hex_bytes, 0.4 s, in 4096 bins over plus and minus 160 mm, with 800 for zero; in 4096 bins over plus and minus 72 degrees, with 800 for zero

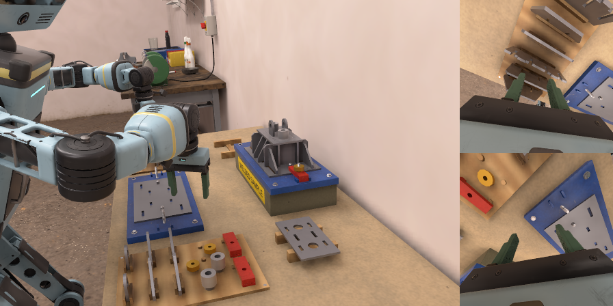R -135 432 938, -2 99 13, -97 -5 23, 76. L -343 408 1477, 0 100 -1, 48 -1 -88, 46. Base. Camera 536, -2 33 94, 100 7 0

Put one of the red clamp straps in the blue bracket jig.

8B56D381A81E825B1F5F78057FD80180080080095F800800800
